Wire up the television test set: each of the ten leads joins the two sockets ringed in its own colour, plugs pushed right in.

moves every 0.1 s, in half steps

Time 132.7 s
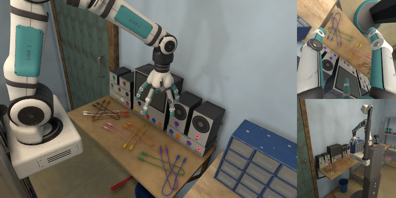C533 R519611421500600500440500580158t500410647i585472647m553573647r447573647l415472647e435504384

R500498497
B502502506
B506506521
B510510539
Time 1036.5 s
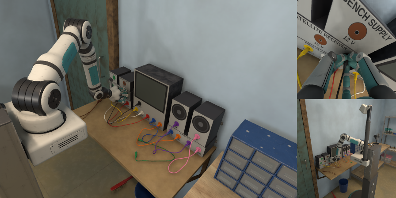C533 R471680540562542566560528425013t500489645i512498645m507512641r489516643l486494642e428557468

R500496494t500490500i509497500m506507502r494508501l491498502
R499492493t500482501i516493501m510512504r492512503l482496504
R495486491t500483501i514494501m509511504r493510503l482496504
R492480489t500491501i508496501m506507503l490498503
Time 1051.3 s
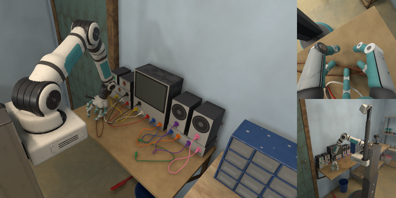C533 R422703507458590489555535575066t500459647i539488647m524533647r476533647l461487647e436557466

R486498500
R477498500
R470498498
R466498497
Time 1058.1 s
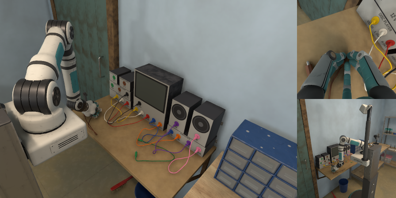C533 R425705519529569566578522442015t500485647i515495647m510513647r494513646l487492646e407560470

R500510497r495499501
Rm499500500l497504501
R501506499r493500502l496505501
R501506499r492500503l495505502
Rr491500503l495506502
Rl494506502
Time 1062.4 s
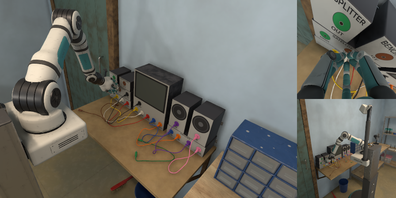C533 R453677551550568554555523420015t500485647i515495647m509513647r491513646l485496646e419547464

R497494494500498503500t500497499i503499500m502502499r498503500l497499500
R492490491500494506500t500493499i506498500m504505499r496505500l494498500
R479490481498486513500t500494500m504505500
R464494471494478520500
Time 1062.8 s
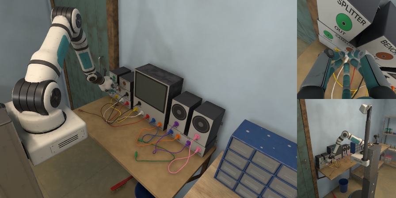C533 R450676549544570556558525423025t500479646i519494646m512516646r488516646l481494646e420544462

R448500461490472524500
R437508455483470525500t500499500
R432514452478468524500
R429518452474468522500
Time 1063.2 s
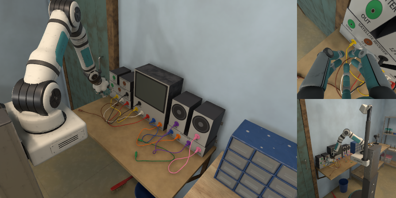C533 R436678540518583554570528434028t500478646i521493647m513518646r487518646l479494646e421537457

R429522449469468516500
R426524452467468512500
R423526452467466509500
R423530449467466506500
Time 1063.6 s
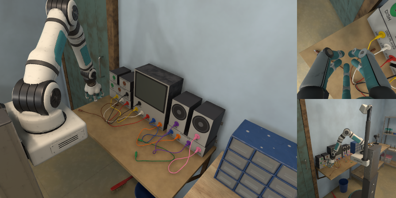C533 R419684529499594534582520447028t500478646i521493647m513518646r487518646l479494646e418536457

R427534448469468508500
R430534451470468509500
R443532458474474508500
R458528465483482505500
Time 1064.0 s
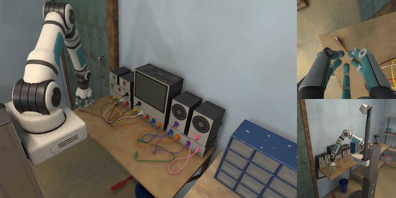C533 R404692518489599511592514463028t500478646i521493647m513518646r487518646l479494646e413541461

R476520475490490504500
R488508487494494503500
R496502493
hold
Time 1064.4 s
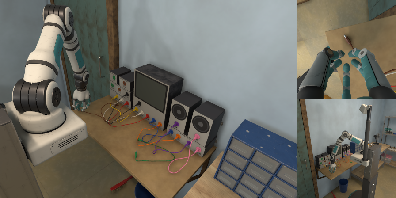C533 R401695515487599505593514467028t500478646i521493647m513518646r487518646l479494646e411544462

hold
hold
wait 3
R496500507500502500500
R490502515
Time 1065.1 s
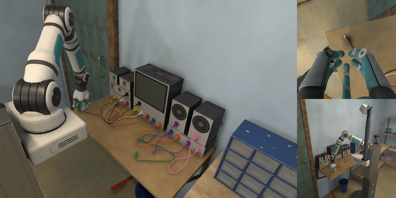C533 R400695516487599505593514467028t500478646i521493647m513518646r487518646l479494646e411544463

R487504518501504499500
R485506520501504499500
R485510520500504500500
R484512521
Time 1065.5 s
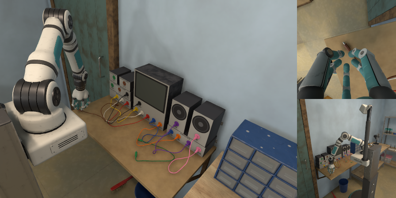C533 R397697520487599505592514464028t500478646i521493647m513518646r487518646l479494646e409548465

R487514518500502500500
R488518514
R493520510501502499500
R496522504
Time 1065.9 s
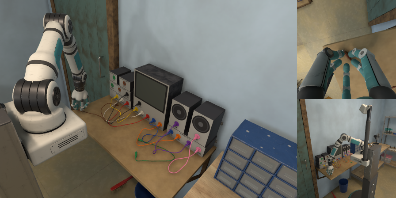C533 R395702524488599505592513463028t500478646i521493647m513518646r487518646l479494646e407553467

R499520499
R500516497
R500514497
R500512497
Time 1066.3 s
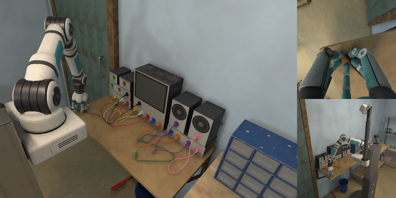C533 R395706525488599505592513463028t500478646i521493647m513518646r487518646l479494646e407556469

R500506497
hold
Ri498501500m499499500r501499500l501500500
Ri495502500m497496500r503497500l504501500
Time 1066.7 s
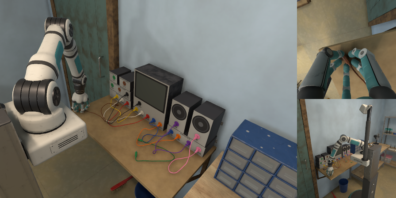C533 R395707525488599506592513463028t500477646i521493647m513517646r487517646l479494646e407557469

hold
Ri495502500r503497500l504501500
Ri495502500m497496500r500501500l504501500
Ri495501500m500501500l504501500
